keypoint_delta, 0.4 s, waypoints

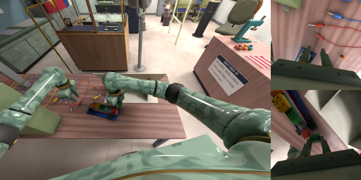R -105 503 283, 1 100 -1, 52 0 86, 30. L -400 513 333, 1 100 -2, -5 2 100, 33. Base. Camera 614, 0 79 62, 100 0 0

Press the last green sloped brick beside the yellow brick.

R415502495518501526479500478 L472528522490500501506501503 B500500500
